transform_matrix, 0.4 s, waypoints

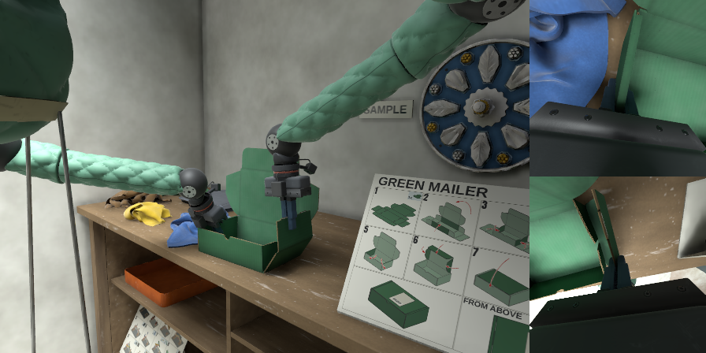R 580 -382 122, -5 -10 -99, -45 -89 11, 3. L 721 -140 22, 43 -22 -87, -44 -90 0, 9. Base. Camera -293 -523 379, 96 23 -15, 23 -97 1
right matrix: 0.894 -0.446 -0.047 0.580 -0.449 -0.888 -0.101 -0.382 0.004 0.112 -0.994 0.122; gripper: 0.003
left matrix: 0.784 -0.443 0.435 0.721 -0.387 -0.896 -0.216 -0.140 0.486 0.001 -0.874 0.022; gripper: 0.009
base: 0.000 0.000 0.000

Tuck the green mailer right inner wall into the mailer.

right matrix: 0.894 -0.438 -0.094 0.600 -0.448 -0.870 -0.206 -0.342 0.008 0.226 -0.974 0.135; gripper: 0.036
left matrix: 0.773 -0.449 0.447 0.721 -0.389 -0.893 -0.225 -0.140 0.500 0.000 -0.866 0.017; gripper: 0.008
